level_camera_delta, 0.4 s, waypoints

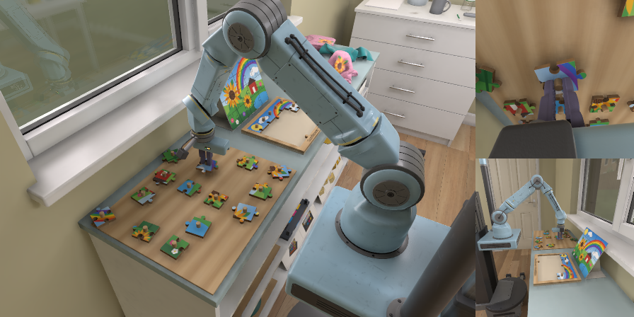R -100 655 791, 0 100 0, 93 0 -38, 10. Base. Camera 1504, 0 63 77, 100 0 0

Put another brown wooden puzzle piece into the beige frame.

R530470530500472500497 B500500500
